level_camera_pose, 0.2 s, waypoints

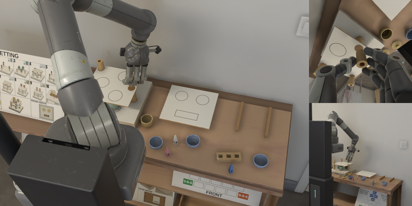R -174 1091 1037, -26 96 -7, 27 0 -96, 24, tips 0 -22 175, 30 16 176, 0 26 179, -30 16 176. Camera 1302, -6 77 63, 100 7 0
R456773509474596493527500404024t500500500i500500500m500500500r500500500

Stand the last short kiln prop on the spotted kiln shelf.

R455773511473596493527500404010t500507497m500487496
